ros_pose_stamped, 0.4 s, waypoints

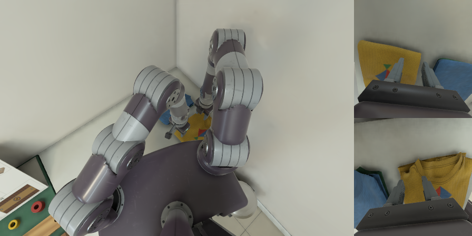R 330 -310 52, -1 0 -100, -92 -39 1, 46. L 275 -147 83, 0 0 -100, 91 41 0, 48. Base. Camera -1 -26 875, 40 -16 -90, -37 -93 0
right_pose: {position: {x: 0.3297, y: -0.3096, z: 0.0523}, orientation: {x: 0.835, y: -0.551, z: -0.005, w: 0.001}}
right_gripper: {position: 0.0460}
left_pose: {position: {x: 0.2755, y: -0.1469, z: 0.0827}, orientation: {x: 0.545, y: 0.838, z: 0.001, w: 0.000}}
left_gripper: {position: 0.0477}
base: {forward: 0.0000, left: 0.0000, turn_left: 0.000}

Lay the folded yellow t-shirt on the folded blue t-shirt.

right_pose: {position: {x: 0.3308, y: -0.3086, z: 0.0524}, orientation: {x: 0.833, y: -0.554, z: -0.005, w: 0.005}}
left_pose: {position: {x: 0.2745, y: -0.1523, z: 0.0819}, orientation: {x: 0.547, y: 0.837, z: 0.000, w: 0.003}}
base: {forward: 0.0001, left: -0.0001, turn_left: 0.000}
